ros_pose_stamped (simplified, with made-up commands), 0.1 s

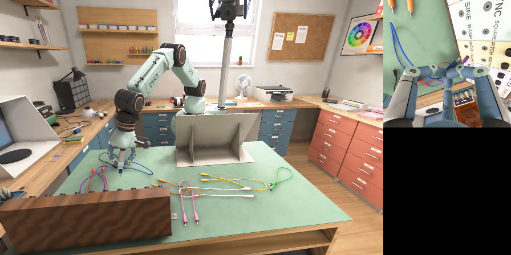R 565 -369 957, 9 -24 -97, 63 -74 24, 1, tips 0 -10 133, 7 3 131, -6 6 134. Base. Camera 1142 -177 1339, -92 12 -38, 13 99 1
pose: {position: {x: 0.5646, y: -0.3689, z: 0.9569}, orientation: {x: 0.932, y: 0.339, z: 0.003, w: 0.127}}
gripper: {position: 0.0010}
thumb: {thumb_x: 0.0000, thumb_y: -0.0095, thumb_z: 0.1335}
index: {index_x: 0.0066, index_y: 0.0031, index_z: 0.1305}
middle: {middle_x: -0.0063, middle_y: 0.0059, middle_z: 0.1344}
base: {forward: 0.0000, left: 0.0000, turn_left: 0.000}

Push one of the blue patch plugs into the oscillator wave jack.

pose: {position: {x: 0.5911, y: -0.3766, z: 0.9276}, orientation: {x: 0.919, y: 0.367, z: 0.019, w: 0.141}}
gripper: {position: 0.0000}
thumb: {thumb_x: 0.0000, thumb_y: -0.0044, thumb_z: 0.1296}
index: {index_x: 0.0028, index_y: 0.0022, index_z: 0.1285}
middle: {middle_x: 0.0026, middle_y: -0.0011, middle_z: 0.1274}
base: {forward: 0.0000, left: -0.0001, turn_left: 0.000}
